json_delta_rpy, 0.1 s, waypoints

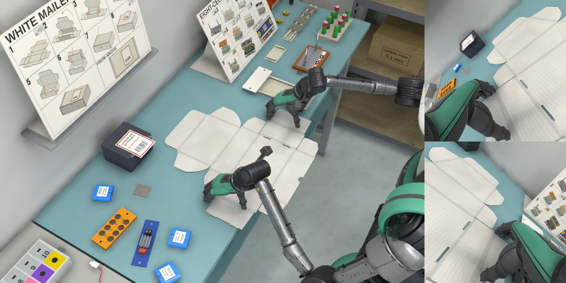R 540 -195 870, -12 -1 -99, 99 0 -12, 87, tips 15 -4 125, 21 99 125, 4 97 125, -12 99 122, -28 99 105. L 537 182 870, -10 0 -99, -99 -1 10, 87, tips 15 4 125, 21 -98 125, 5 -97 125, -12 -99 122, -28 -99 105. Base. Camera 143 902 2062, 35 -56 -75, -85 -52 -1

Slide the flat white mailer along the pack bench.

{"right": {"position": {"x": -0.8, "y": 0.1, "z": -3.7}, "rotation": {"roll": 0.0, "pitch": 0.9, "yaw": -0.1}, "grip": 0.89, "thumb": {"thumb_x": 0.1, "thumb_y": -0.1, "thumb_z": 0.0}, "index": {"index_x": 0.0, "index_y": -0.9, "index_z": 0.8}, "middle": {"middle_x": 0.0, "middle_y": -2.2, "middle_z": 0.8}, "ring": {"ring_x": -0.1, "ring_y": -0.4, "ring_z": 0.0}, "little": {"little_x": 0.0, "little_y": 0.0, "little_z": 0.4}}, "left": {"position": {"x": -0.3, "y": 0.1, "z": -4.6}, "rotation": {"roll": -0.1, "pitch": 1.2, "yaw": -0.2}, "grip": 0.89, "thumb": {"thumb_x": 0.1, "thumb_y": 0.1, "thumb_z": 0.0}, "index": {"index_x": 0.1, "index_y": 0.0, "index_z": 0.4}, "middle": {"middle_x": -0.9, "middle_y": 2.3, "middle_z": 0.8}, "ring": {"ring_x": 0.0, "ring_y": 0.2, "ring_z": 0.0}, "little": {"little_x": 0.0, "little_y": 0.0, "little_z": 0.4}}, "base": {"forward": -0.5, "left": -0.1, "turn_left": 0.0}}
